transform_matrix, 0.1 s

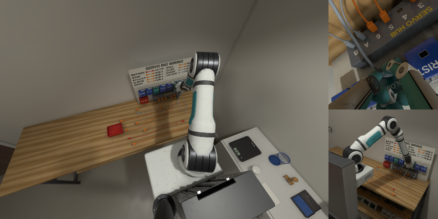R 713 -217 161, 65 -1 -76, 76 0 65, 38, tips 0 28 100, 9 -3 147, 16 22 108, -15 20 107, -9 -2 147. Camera 8 162 950, 53 -18 -82, -33 -95 0
matrix: 0.003 0.760 0.649 0.713 1.000 0.001 -0.006 -0.217 -0.005 0.649 -0.760 0.161; gripper: 0.038; thumb: 0.000 0.028 0.100; index: 0.009 -0.003 0.147; middle: 0.016 0.022 0.108; ring: -0.015 0.020 0.107; little: -0.009 -0.002 0.147

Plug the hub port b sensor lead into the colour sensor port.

matrix: 0.002 0.753 0.658 0.715 1.000 0.002 -0.005 -0.217 -0.005 0.658 -0.753 0.162; index: 0.002 0.006 0.143; ring: -0.015 0.021 0.107; little: -0.001 0.007 0.141
